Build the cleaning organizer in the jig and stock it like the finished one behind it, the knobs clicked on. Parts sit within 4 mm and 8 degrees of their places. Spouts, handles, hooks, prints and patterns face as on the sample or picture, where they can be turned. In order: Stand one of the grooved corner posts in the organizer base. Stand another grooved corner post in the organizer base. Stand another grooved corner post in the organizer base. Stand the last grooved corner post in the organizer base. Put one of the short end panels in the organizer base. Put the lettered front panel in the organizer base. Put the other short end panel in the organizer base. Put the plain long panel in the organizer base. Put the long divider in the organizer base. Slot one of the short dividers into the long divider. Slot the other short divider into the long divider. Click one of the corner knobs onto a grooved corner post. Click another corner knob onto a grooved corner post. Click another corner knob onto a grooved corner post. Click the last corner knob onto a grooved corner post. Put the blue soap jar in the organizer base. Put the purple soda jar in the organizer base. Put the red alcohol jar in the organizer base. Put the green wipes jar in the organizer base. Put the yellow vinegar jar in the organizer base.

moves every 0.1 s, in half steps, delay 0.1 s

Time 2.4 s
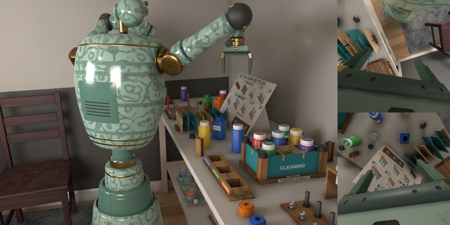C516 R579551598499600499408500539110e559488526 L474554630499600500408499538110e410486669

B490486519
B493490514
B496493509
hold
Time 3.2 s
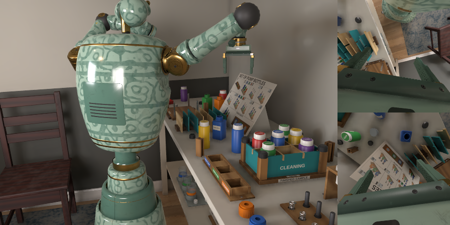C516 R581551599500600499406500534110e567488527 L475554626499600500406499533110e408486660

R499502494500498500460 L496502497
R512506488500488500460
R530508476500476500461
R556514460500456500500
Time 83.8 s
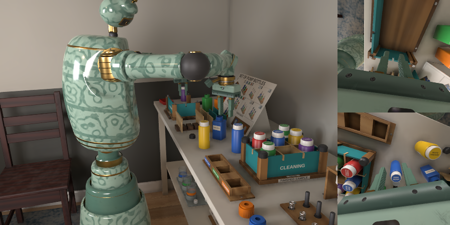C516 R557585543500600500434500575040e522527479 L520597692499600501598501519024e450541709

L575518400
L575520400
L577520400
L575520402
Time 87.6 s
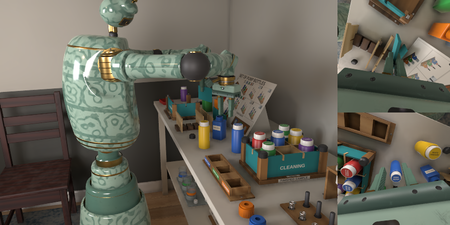C516 R557585543500600500434500575040e522527479 L544585669500600501585500553005e478537695

L438508618500442500500
L438508618500442500500
L438508618500444500500
L439508616500444500500
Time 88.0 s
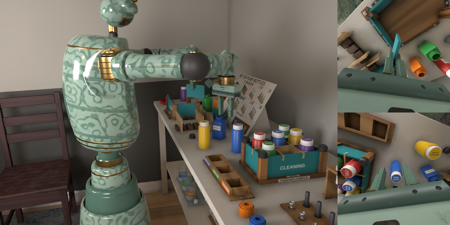C516 R557585543500600500434500575040e522527479 L531587693499600500555500584005e460535706

L439510616500444500500
L439508616502444500500
L441508613502444500500
L447508601500450500500
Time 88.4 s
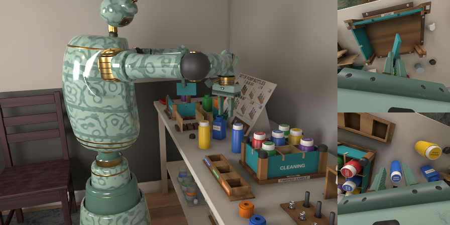C516 R557585543500600500434500575040e522527479 L517588718499600500516500599005e446534710

L453506586500458500500
L467504562502470500500
L480504540502480500500
L489502521
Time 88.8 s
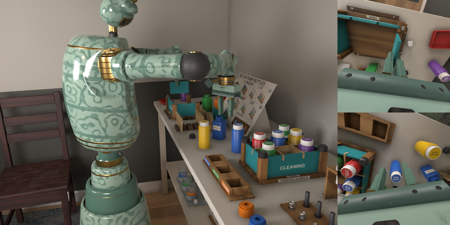C516 R557585543500600500434500575040e522527479 L508589735499600500487500599005e440533711

hold
hold
L500502498500500500500
hold
L500506498
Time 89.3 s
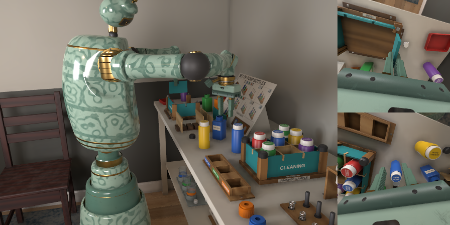C516 R557585543500600500434500575040e522527479 L506589739499600500481500598005e440533711

L498512498
L498520498
L498526500
L500526500
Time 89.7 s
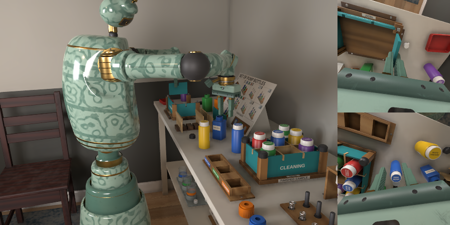C516 R557585543500600500434500575040e522527479 L506592739499600500481500598005e440534711

L498524500
L498514498502500500500
hold
L500502500
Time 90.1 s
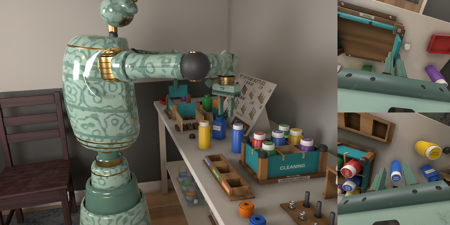C516 R557585543500600500434500575040e522527479 L506596739499600501481499598005e440535711

hold
hold
L500518500
L498538500
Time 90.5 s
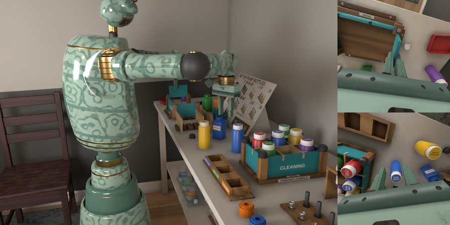C516 R557585543500600500434500575040e522527479 L506596739499600501481499598005e440535711

L498556500
L500564500
L500562500
L500550500e508506497
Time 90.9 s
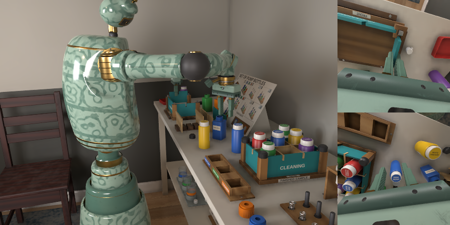C516 R557585543500600500434500575040e522527479 L506608739498600501481499598005e442538711

L500534498
L498520500
L498512500
hold
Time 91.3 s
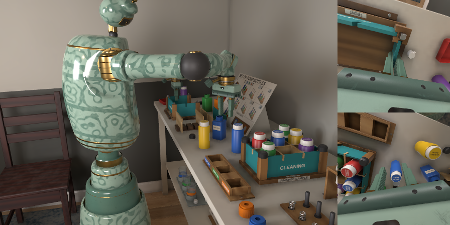C516 R557585543500600500434500575040e522527479 L506614739499600501481499598005e443540710

hold
L500504500498500500515
hold
L500504500500500500500
hold
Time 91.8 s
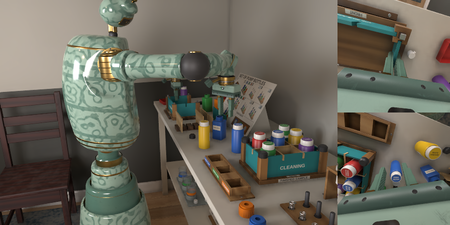C516 R557585543500600500434500575040e522527479 L506614739499600500481500598005e444540710

hold
hold
hold
hold
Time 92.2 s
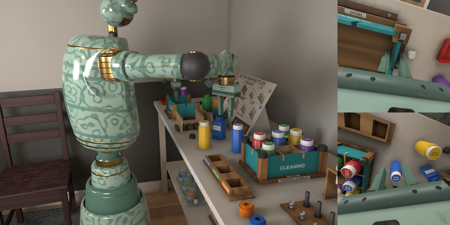C516 R557585543500600500434500575040e522527479 L506614739499600500481499598020e444540710

L498488500
L498468500
L503438496500502500500
L508410487500508500500
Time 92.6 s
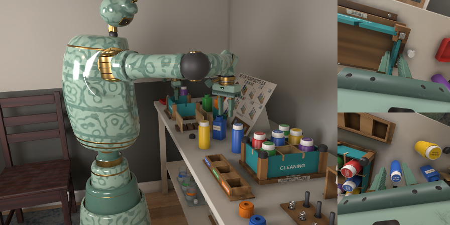C516 R557585543500600500434500575040e522527479 L506611739499600501481499598020e443539710

L524412463500520500500
L547442430500538500500
L566478405500554502500
L574504394500560502500
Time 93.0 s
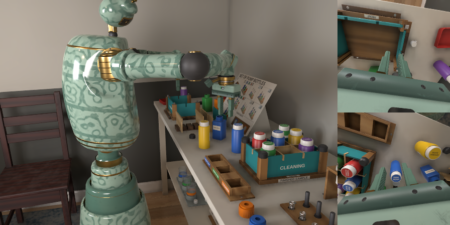C516 R557585543500600500434500575040e522527479 L511595731499600501496499600020e443535711

L573518389500560500504
L570522391498558500500e566510477
L572520391498558500500
L574518392500560500500
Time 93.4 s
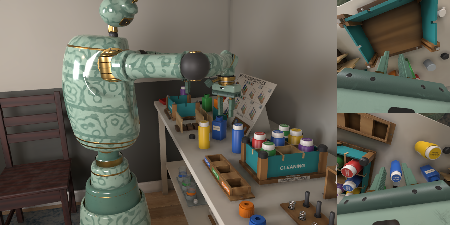C516 R557585543500600500434500575040e522527479 L527597708499600501539500592024e456538707

L575520390500560500500
L572520393500558498500
L572520391498558498500
L572520393498558500500
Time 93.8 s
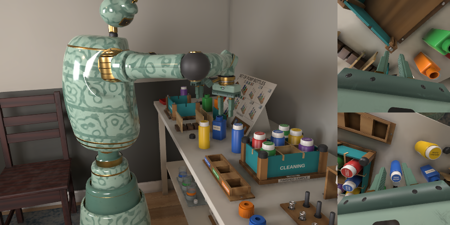C516 R557585543500600500434500575040e522527479 L542600689499600501571500571024e474542697

L567518401500556500500
L559516412500550498500
L544512432500538498500
L531510452500526498500
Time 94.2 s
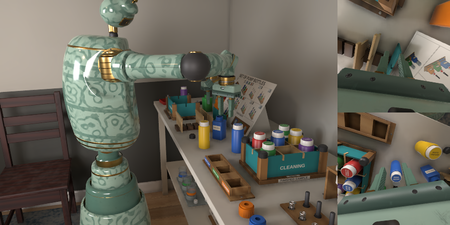C516 R557585542500600500434500575040e522527479 L559604665499600501595501532024e489546682

L518506474500514498500
L507504491
hold
hold
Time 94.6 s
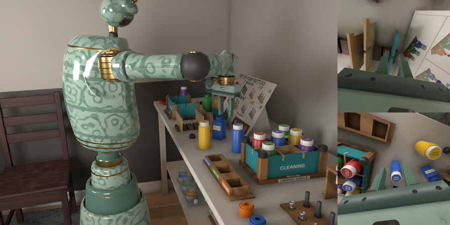C516 R557585543500600500434500575040e522527479 L563605658499600501598501519024e494547675

hold
hold
L500526502
L498548502
L498556500
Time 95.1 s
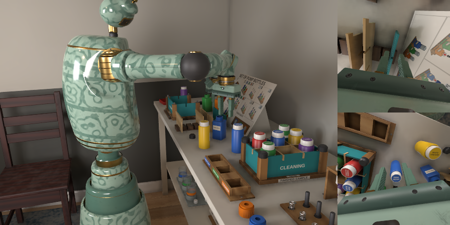C516 R557585542500600500434500575040e522527479 L563607658499600501598500519024e494548675

L500546500
L500530500
hold
hold
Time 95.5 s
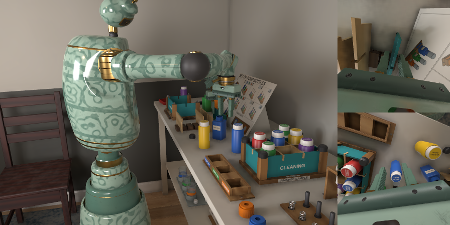C516 R557585543500600500434500575040e522527479 L563616658499600501598501519024e494552673

L498500500500500500476
hold
L500502500
hold
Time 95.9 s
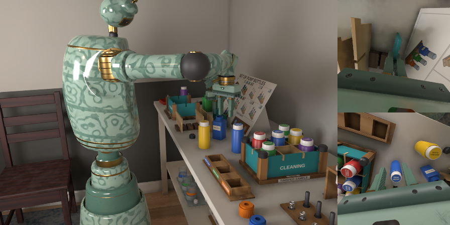C516 R557585543500600500434500575040e522527479 L563616658499600501598501519005e494552673

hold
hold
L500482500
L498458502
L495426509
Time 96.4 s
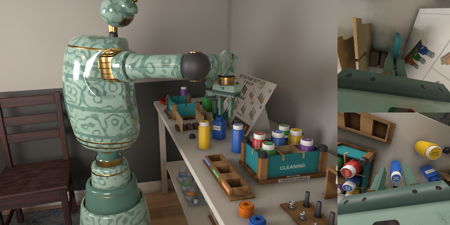C516 R557585543500600500434500575040e522528479 L563615658499600501598501519005e494552673

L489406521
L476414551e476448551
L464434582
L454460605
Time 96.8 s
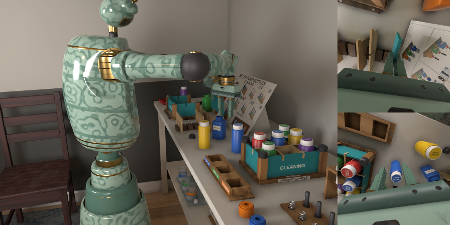C516 R557585542500600500434500575040e522527479 L560596666500600501598500519005e491543681

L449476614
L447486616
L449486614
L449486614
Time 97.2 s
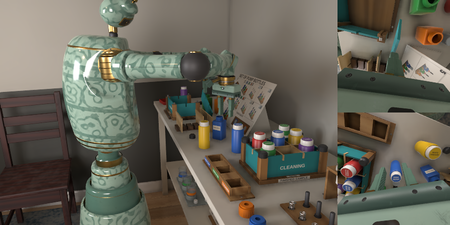C516 R557585543500600500434500575040e522528479 L549591689499600501598500519000e479540694

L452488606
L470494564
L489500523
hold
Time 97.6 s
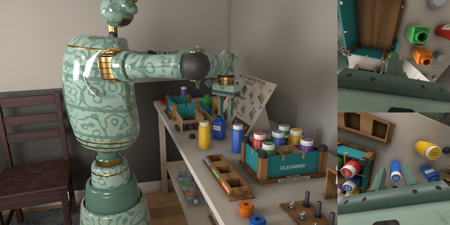C516 R557585543500600500434500575040e522527479 L541589707499600500598501519000e470539701

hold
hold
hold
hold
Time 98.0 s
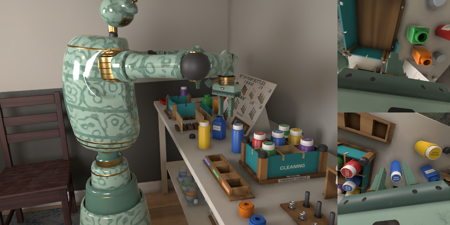C516 R557585543500600500434500575040e522527479 L541589707499600501598501519000e470539701

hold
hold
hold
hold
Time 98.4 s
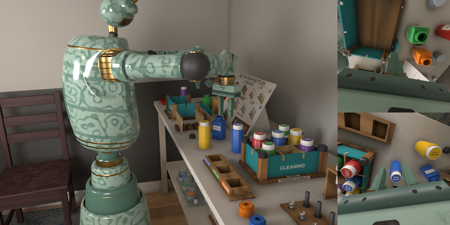C516 R557585543500600500434500575040e522527479 L541589706499600501598501519000e470539701

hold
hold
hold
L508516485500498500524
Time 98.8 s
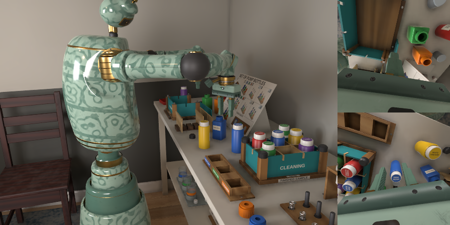C516 R557585543500600500434500575040e522527479 L541589706499600501598501519000e470539701

L519534466500496500500
L527560455500496500500
L527578453500496500500
L519572468
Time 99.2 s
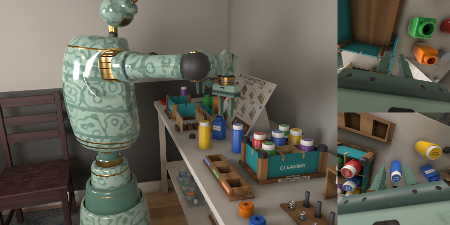C516 R557585542500600500434500575040e522527479 L545595701499600501598501521024e473542698

L508552485
L501528494
hold
L500502500
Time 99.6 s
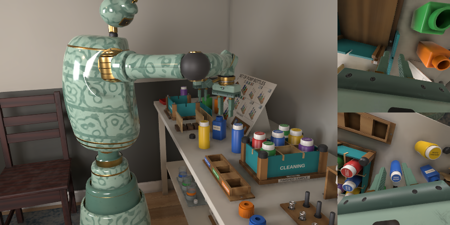C516 R557585543500600500434500575040e522527479 L547607696499600501597501523024e476547694

hold
L500506500
L500526500500498498500
L500548500
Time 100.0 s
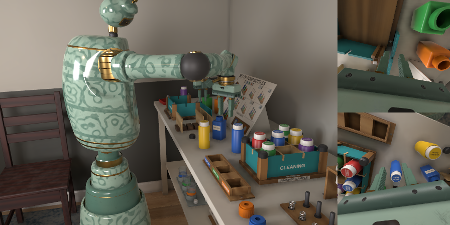C516 R557585543500600500434500575040e522527479 L547608696499600501597501523024e476547694

L500554500
L500548500
L500530500
hold
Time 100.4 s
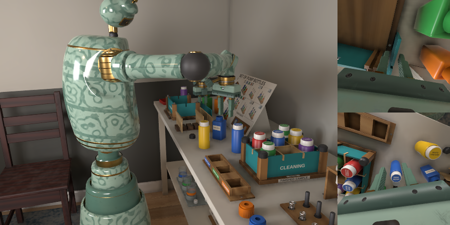C516 R557585543500600500434500575040e522527479 L547618696499600501597500523024e477552692

hold
L498500500500500500476
hold
L500502500
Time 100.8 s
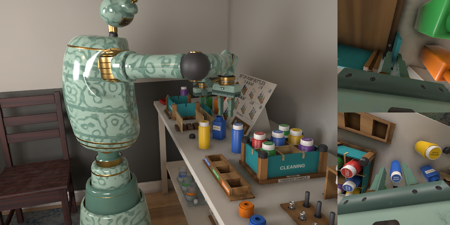C516 R557585543500600500434500575040e522527479 L547618696499600501597500523006e477552692

hold
hold
hold
L500480500
L500456502
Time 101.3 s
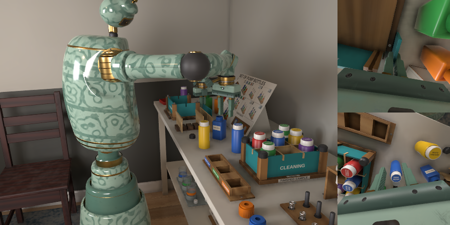C516 R557585543500600500434500575040e522527479 L547618696499600501597501523005e477552692

L497422506
L490400515
L478396539500502500500
L466408568
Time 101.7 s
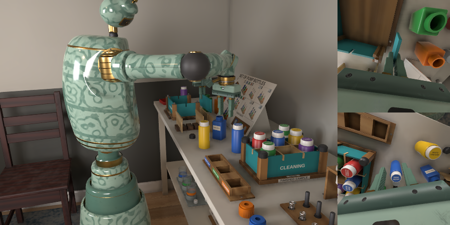C516 R557585542500600500434500575040e522527479 L546600699500600501597500523005e475546696

L454436592498504502500
L446460607500504502500
L449478604500504500500
L455486588
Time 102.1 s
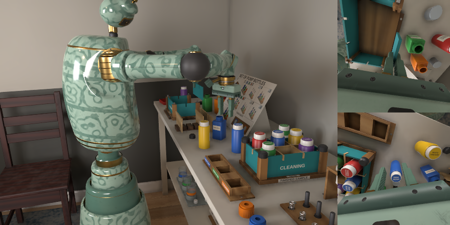C516 R557585543500600500434500575040e522528479 L538588715499600500598501521005e468539702

L469504560502502500500
L484520530
L494520511
hold
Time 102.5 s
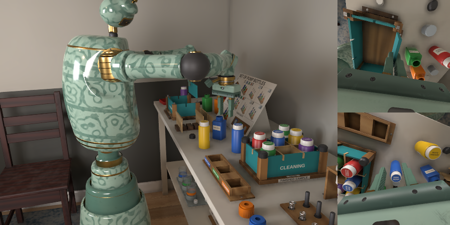C516 R557585543500600500434500575040e522528479 L531589729499600501598501519005e464539704

hold
hold
L500516498e500496500
L501530496
L500532498
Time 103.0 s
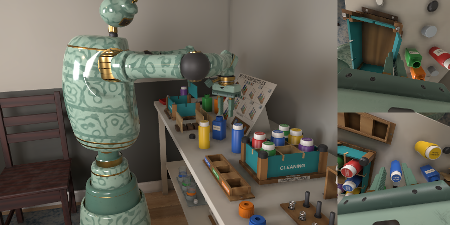C516 R557585543500600500434500575040e522527479 L531590729499600501598501519005e463539704

L498526500
L498514500
hold
hold
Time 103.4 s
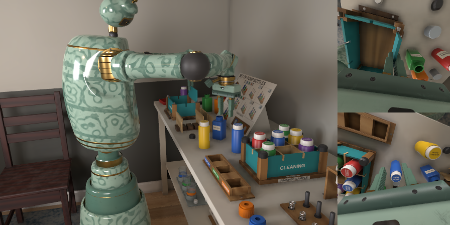C516 R557585543500600500434500575040e522527479 L531595729499600501598501519005e463541704

L500518500498500500500
L500538500
L500558500
L498566500
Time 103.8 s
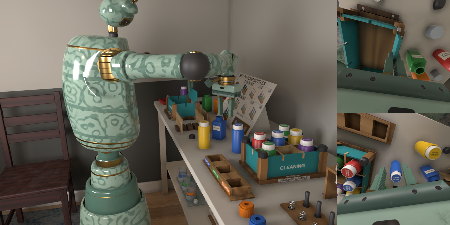C516 R557585543500600500434500575040e522527479 L531599729499600500598501519005e464542703

L500560498
L500548500
L500534500
L500522500
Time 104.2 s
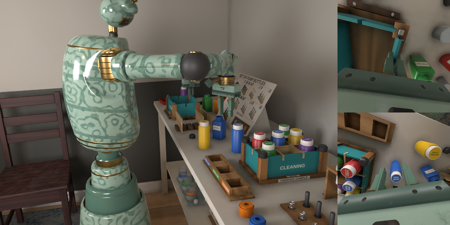C516 R557585543500600500434500575040e522527479 L531611729499600500598501519005e465548701

L500512500
hold
hold
hold
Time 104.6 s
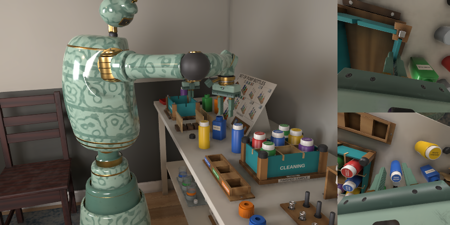C516 R557585542500600500434500575040e522527479 L531614729499600500598501519005e466549701

L498504500500500500515
hold
hold
hold
L500488500
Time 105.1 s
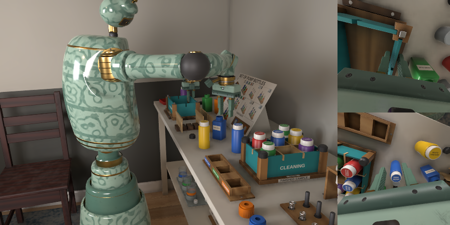C516 R557585543500600500434500575040e522527479 L531614729499600501598501519020e465549701

L500466500
L501438490
L504416470
L509426439
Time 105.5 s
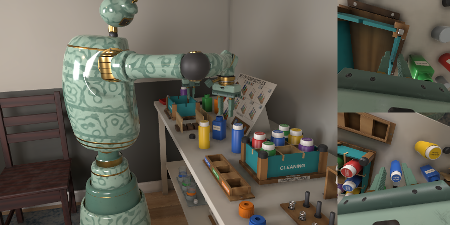C516 R557585543500600500434500575040e522527479 L531607728499600500598501519020e464546702

L517464399e493478507
L520498374
L522510364
L520512361498500502504
